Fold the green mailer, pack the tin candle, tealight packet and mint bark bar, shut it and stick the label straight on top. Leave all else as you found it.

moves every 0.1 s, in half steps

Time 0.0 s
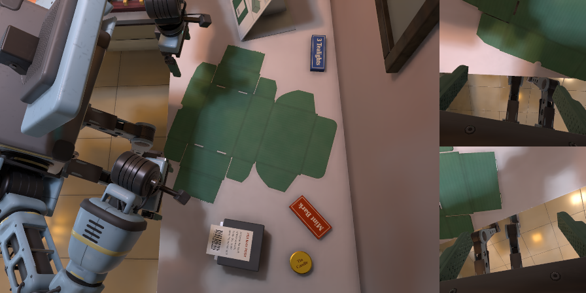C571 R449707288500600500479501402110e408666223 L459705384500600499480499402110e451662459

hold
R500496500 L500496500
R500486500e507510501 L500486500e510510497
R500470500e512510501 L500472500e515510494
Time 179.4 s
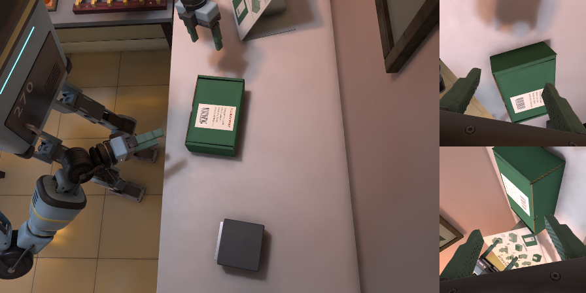C571 R444713328583535544458590507080e346720253 L477707394512595471579473445080e433682471

hold
hold
hold
hold
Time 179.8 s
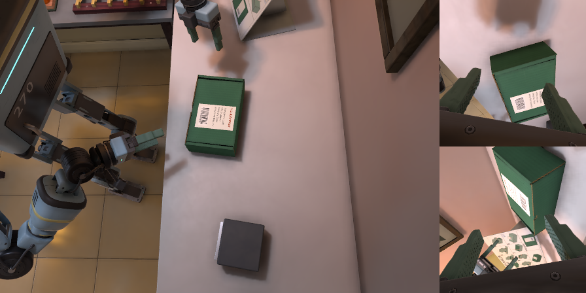C571 R444713328583535544458590507080e346720253 L477707394512595472579473445080e433682471

hold
hold
hold
hold
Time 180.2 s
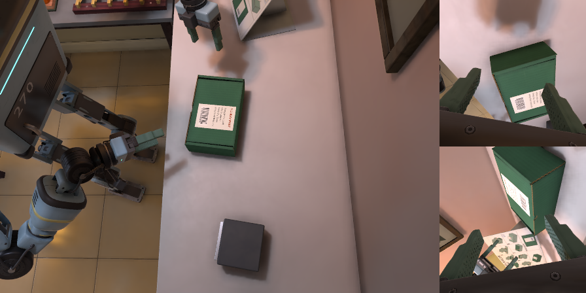C571 R444713328583535544458590507080e346720253 L477707393512595472579473445080e433682471

done
